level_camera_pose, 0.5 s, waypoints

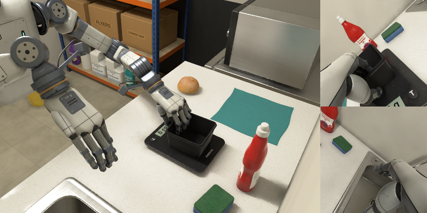R -143 440 418, 0 100 0, 81 0 -59, 96, tips 15 -12 123, 21 106 124, 4 106 125, -13 107 122, -28 104 102. L 51 613 661, 24 96 -16, -69 29 67, 20, tips 15 -30 125, 21 -65 126, 4 -64 125, -13 -65 121, -28 -66 109. Camera 1579, 0 62 78, 100 -1 0
R464610355500600500581500441096t500500500i500500500m500500500r500500500l500500500 L513653415524596484431529567020t500500500i500500500m500500500r500500500l500500500

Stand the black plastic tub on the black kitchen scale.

L512643415524596483431529567096t500540499i500460499m500460500r500463501l499466496
